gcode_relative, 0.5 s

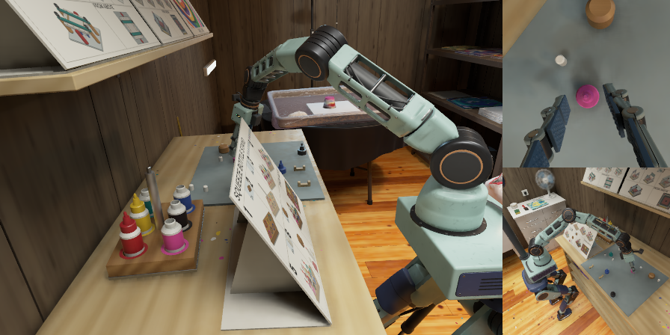R 523 -508 914, 29 -23 -93, -62 -79 0, 48. Base. Camera 432 651 1342, 4 -92 -40, -100 -1 -7

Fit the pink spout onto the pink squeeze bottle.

G91 G1 X4.0 Y-3.3 Z-24.9
